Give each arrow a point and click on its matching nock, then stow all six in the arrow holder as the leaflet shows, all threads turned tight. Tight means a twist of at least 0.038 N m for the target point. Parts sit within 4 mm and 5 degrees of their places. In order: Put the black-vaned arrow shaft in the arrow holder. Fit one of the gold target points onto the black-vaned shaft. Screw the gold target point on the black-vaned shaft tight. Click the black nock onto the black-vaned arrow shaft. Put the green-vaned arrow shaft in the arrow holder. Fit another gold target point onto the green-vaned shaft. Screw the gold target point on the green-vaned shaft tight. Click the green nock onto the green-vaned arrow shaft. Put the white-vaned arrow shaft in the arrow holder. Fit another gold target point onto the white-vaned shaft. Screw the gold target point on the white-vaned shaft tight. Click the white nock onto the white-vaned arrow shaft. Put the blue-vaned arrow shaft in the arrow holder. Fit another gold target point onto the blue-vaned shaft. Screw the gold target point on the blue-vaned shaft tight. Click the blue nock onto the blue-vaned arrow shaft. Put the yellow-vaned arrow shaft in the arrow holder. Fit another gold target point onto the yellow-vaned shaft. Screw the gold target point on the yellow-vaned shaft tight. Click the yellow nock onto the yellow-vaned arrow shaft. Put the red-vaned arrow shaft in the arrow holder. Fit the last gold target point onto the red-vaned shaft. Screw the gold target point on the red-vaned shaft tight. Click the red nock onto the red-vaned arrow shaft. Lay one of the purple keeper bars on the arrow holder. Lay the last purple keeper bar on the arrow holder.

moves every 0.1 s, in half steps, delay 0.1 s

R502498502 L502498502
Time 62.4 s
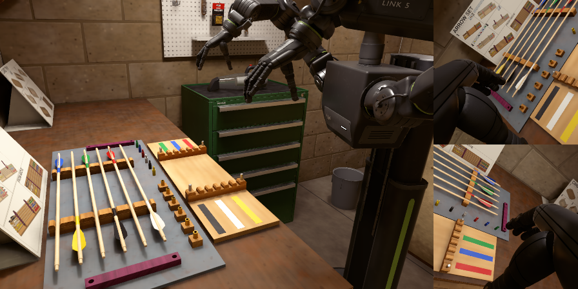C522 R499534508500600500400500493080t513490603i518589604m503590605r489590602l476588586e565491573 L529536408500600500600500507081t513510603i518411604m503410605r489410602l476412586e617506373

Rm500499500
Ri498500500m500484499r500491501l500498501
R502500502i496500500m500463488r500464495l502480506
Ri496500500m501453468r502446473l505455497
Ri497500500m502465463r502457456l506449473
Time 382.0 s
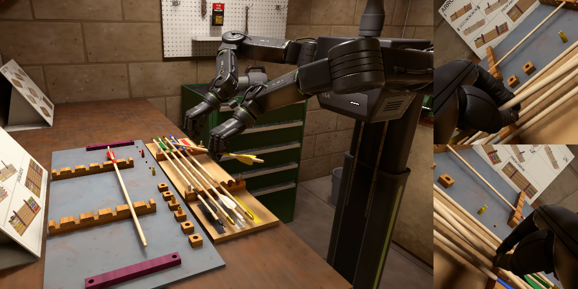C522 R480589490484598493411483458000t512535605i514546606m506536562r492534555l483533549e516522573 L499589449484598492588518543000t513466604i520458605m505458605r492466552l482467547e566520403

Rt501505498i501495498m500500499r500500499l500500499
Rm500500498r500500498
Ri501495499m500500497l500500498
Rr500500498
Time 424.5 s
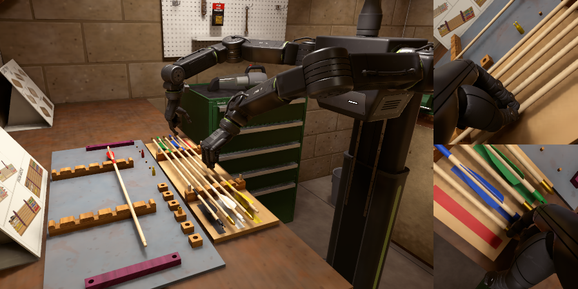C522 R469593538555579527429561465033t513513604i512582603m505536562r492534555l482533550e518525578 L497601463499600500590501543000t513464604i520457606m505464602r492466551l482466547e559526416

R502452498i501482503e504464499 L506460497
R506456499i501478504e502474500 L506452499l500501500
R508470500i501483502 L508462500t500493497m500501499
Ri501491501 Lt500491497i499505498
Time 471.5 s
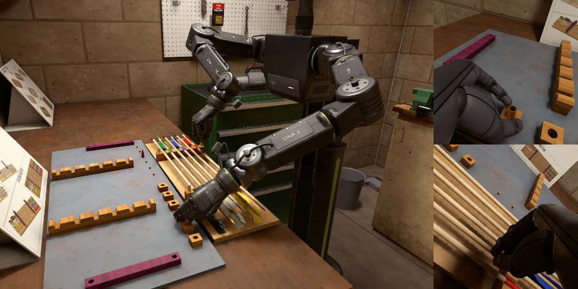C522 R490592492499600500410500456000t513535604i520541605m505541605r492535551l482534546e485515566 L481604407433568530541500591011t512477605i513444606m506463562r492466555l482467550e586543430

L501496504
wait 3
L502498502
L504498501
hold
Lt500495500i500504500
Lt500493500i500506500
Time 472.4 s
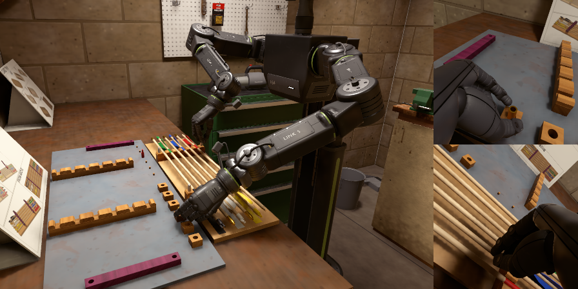C522 R490592492499600500410500456000t512535604i520541605m505541605r492535551l482534546e485515566 L481604406433568530541500591011t512477605i513444606m506463562r492466555l482467550e586543430

Lt500497500i500506500
Lt500499499i501507500
Li501507500
Li501507499
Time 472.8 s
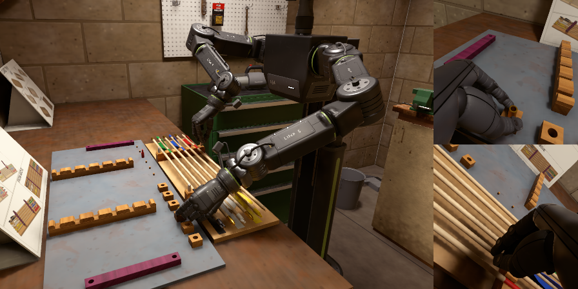C522 R490592492499600500410500456000t513535604i520541605m505541605r492535551l482534546e485515566 L481604407433568530541500591006t512475605i513450606m506463562r492466555l482467550e586543430

Lt501494499i501504498
Lt501492499i501504498m500500498r500500498l500500498
Lm500500497
Lr500500497l500500498
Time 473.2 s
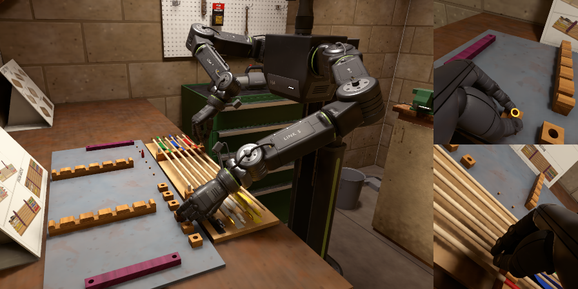C522 R490592492499600500410500456000t512535604i520541605m505541605r492535551l482534546e485515566 L481604406433568530541500591005t512476605i514454605m506463562r492466555l482467550e586543430

Lm500500497l500500498
hold
Lr500499499
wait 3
L500496502
L500488502
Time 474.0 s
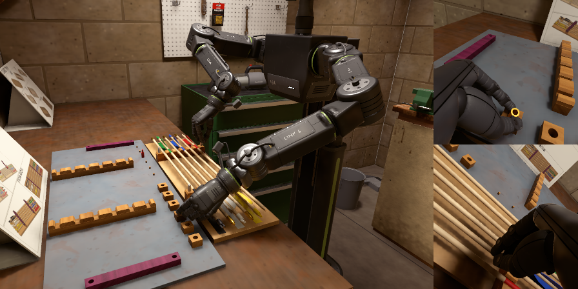C522 R490592492499600500410500456000t512535604i520541605m505541605r492535551l482534546e485515566 L481604406433568530541500591004t512475605i514454605m506463557r492465551l482467547e586542430

R500500502 L500476502
R500506502 L505462503498500498500t500494498i500505498r500500499e499464494
R501514504 L509450502495502495500e503452493
R501520504 L519444503490504490500e509442492
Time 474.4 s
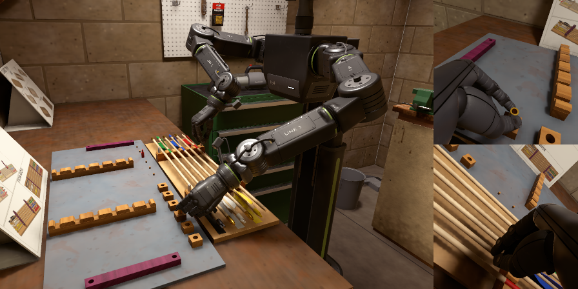C522 R490592492499600500410500456000t512535604i520541605m505541605r492535551l482534546e485515566 L481601406433568530541500591002t513473605i514454605m506463557r492465551l482467547e587540429

R501522504 L531444502483506485500
R501522504 L539454501478508482500
R503520504 L541462502476508480500
L545472502471510477500
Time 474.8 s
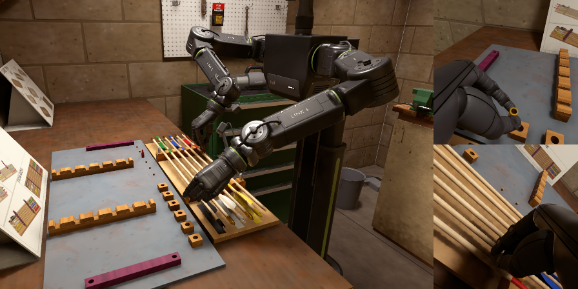C522 R490596492499600500410500456000t512535604i520541605m505541605r492535551l482534546e485517565 L486592406440576525544506590002t512473604i514454605m506463557r492465551l482467547e590531428

R500506502 L547478501469510475500
L549486501465512474500
L549490503463510474500
L547494503463510474500
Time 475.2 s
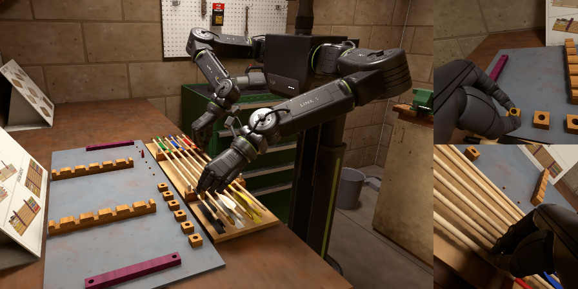C522 R490598492499600500410500456000t512535604i520541605m505541605r492535551l482534546e485519565 L494589405453587512551515585002t512473604i514454605m506463557r492465551l482467547e596526427

L545496504465510476500
L541496502467510476500
L541498502469510477500e522506500
L541498502471510475500e522512500
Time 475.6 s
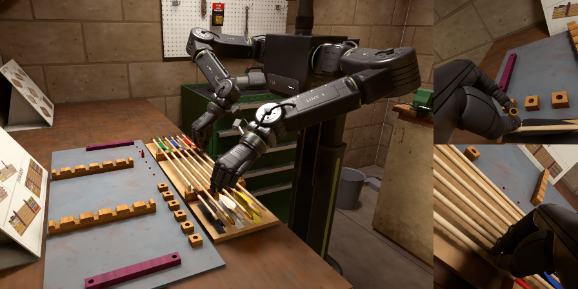C522 R490598492499600500410500456000t513535604i520541605m505541605r492535551l482534546e485519565 L502589405466594496558524578002t512473604i514454605m506463557r492465551l482467547e601525427

L543498502471510475500e523508502
L543496502471510475500
L543496502471510475500
L541498502472510473500
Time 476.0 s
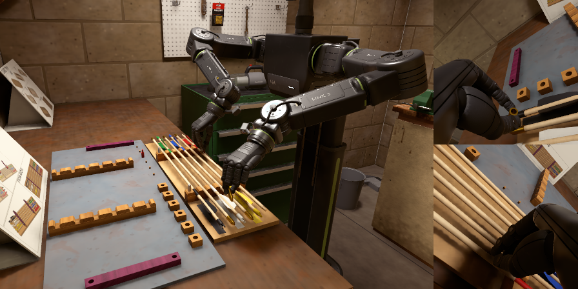C522 R490598492499600500410500456000t513535604i520541605m505541605r492535551l482534546e485519565 L510589404479596481566528570002t512473604i514454605m506463557r492465551l482467547e605526428

L541500502474510470500
L541500502474510470500
L541500502474510470500
L545500502474510468500
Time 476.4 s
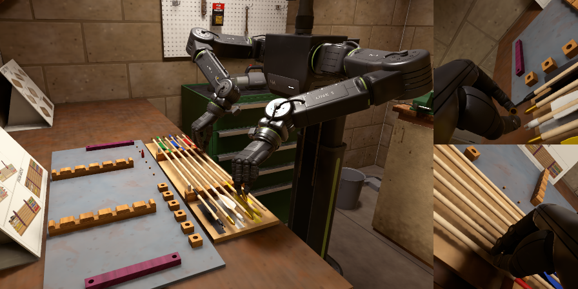C522 R490598492499600500410500456000t512535604i520541605m505541605r492535551l482534546e485519565 L516589403491595469573527562002t512473604i514454605m506463557r492465551l482467547e609526428

L549500501473510464500
L551502501473512464500
L551506503473512464500
L549512501474510470500e518514501
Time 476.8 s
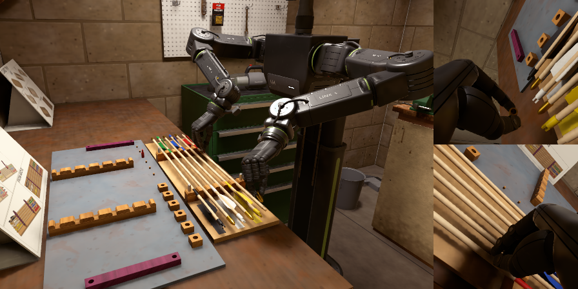C522 R490598492499600500410500456000t512535604i520541605m505541605r492535551l482534546e485519565 L525589403508588453583520552002t512473604i514454605m506463557r492465551l482467547e611527428

L547520501477510474500e517518503
L543530502480508479500
L539540503484506483500
L523546506488504488500
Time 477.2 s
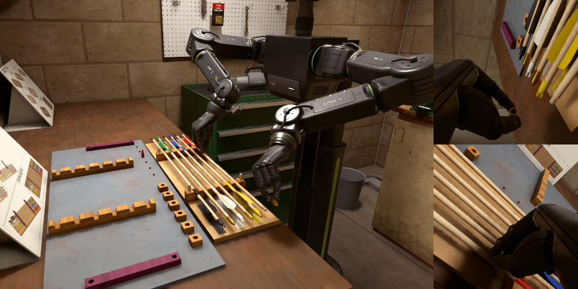C522 R490598492499600500410500456000t512535604i520541605m505541605r492535551l482534546e485519565 L533593402517579441588514545002t512473604i514454605m506463557r492465551l482467547e615529429

L508544509
L498530509t501496499i501506498
hold
hold
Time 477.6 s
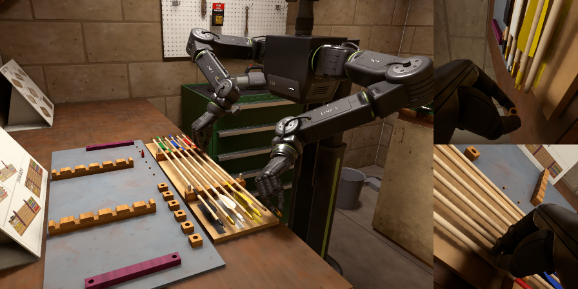C522 R490598492499600500410500456000t512535604i520541605m505541605r492535551l482534546e485519565 L535599403520576438589512543002t512473604i514455605m506463557r492465551l482467547e613531429

hold
hold
R500504502
R500516500
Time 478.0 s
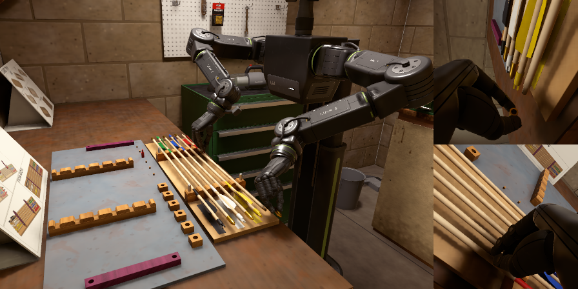C522 R490598492499600500410500456000t512535604i520541605m505541605r492535551l482534546e485519565 L535600403520576438589512543002t512473604i514455605m506463557r492465551l482467547e612531428

R500524500
R500524500
R500520502
R503522504
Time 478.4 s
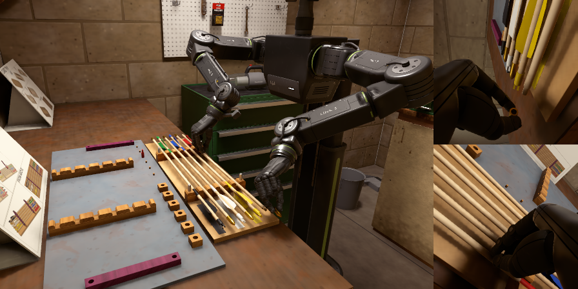C522 R489600491499600500410499456000t513534604i520541605m505539604r492535551l482534546e485521564 L535600403520576438589512543002t512473604i514455605m506463557r492465551l482467547e612531428

R503522506500500498500t501511496i498495498m500498499
R503524504t502518493i497492497m500496498l500500499
R501524504t502519492m500495498r499501498l500501498
R501526504i497490496m499494499 L498500500
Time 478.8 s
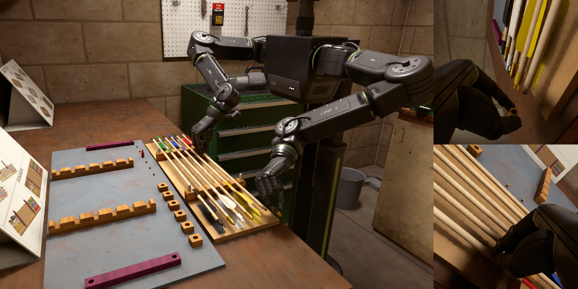C522 R489601492499600500410499456000t513535604i519541605m505538602r492535550l482534545e485522564 L535599403520576438589512543002t512473604i514455605m506463557r492465551l482467547e612531428

Rr500500498
Rr500501498l500501499
hold
hold
R501528504 L494506503
